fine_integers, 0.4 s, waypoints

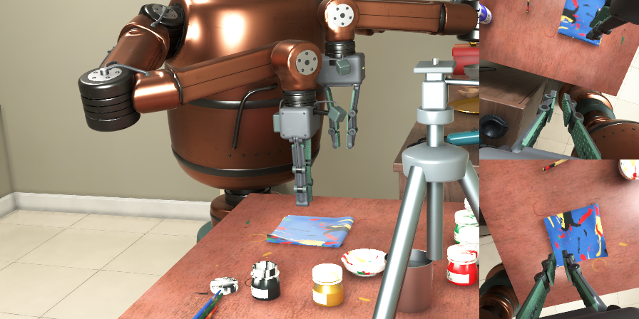R 497 -108 60, 0 0 -100, 72 -70 0, 18. L 398 52 130, 0 1 -100, -70 -72 -1, 18. Camera 1716 -796 511, -88 40 -26, 43 90 -7
49657,-10757,5978,-28934,-12197,-75,1795,39784,5166,12966,-29043,11824,-1,1755

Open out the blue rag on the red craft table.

47948,-12638,2304,-28932,-12184,-73,1795,39799,5163,12971,-29050,11812,2,1755
